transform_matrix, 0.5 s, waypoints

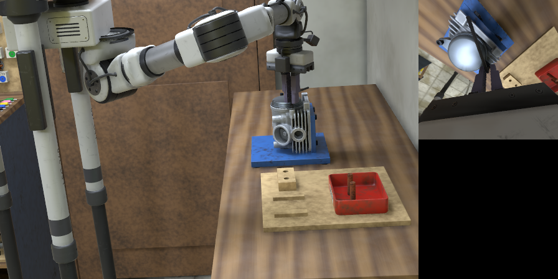R 661 138 168, 0 0 -100, 83 -55 0, 11. Base. Camera 628 -1573 657, -10 94 -32, 99 8 -8
matrix: 0.554 0.833 -0.001 0.661 0.833 -0.554 0.001 0.138 0.001 -0.002 -1.000 0.168; gripper: 0.011
base: 0.000 0.000 0.000

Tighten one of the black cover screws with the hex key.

matrix: 0.552 0.832 -0.058 0.705 0.828 -0.555 -0.078 0.204 -0.097 -0.005 -0.995 0.172
